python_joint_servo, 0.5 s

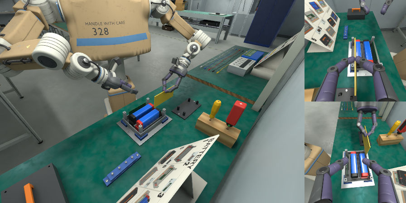R joints 66 25 -65 94 -67 12 138, 351 -2 242, -19 74 -64, 97 26 0, 35, tips 0 -26 146, 0 26 147. L joints 24 51 -27 119 -63 -7 147, 362 166 198, 27 -72 -64, -94 -35 0, 0, tips 0 7 145, 0 -7 146. Torso joints 598. Base. Camera 845 -132 578, -70 33 -63, 41 91 2
right.servo_j([1.149, 0.444, -1.137, 1.637, -1.173, 0.212, 2.412])
right.gripper.move(0.035)
right.move_thumb(0.000, -0.026, 0.146)
right.move_index(0.000, 0.026, 0.147)
left.servo_j([0.419, 0.891, -0.475, 2.084, -1.106, -0.117, 2.567])
left.gripper.move(0.000)
left.move_thumb(0.000, 0.007, 0.145)
left.move_index(0.000, -0.007, 0.146)
torso.move(0.598)
base.move(0.000, 0.000, 0.000)

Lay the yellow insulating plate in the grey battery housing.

right.servo_j([1.148, 0.444, -1.137, 1.639, -1.173, 0.211, 2.413])
left.servo_j([0.487, 0.613, -0.649, 2.074, -1.109, -0.413, 2.620])
left.move_thumb(0.000, -0.005, 0.139)
left.move_index(0.000, 0.010, 0.137)
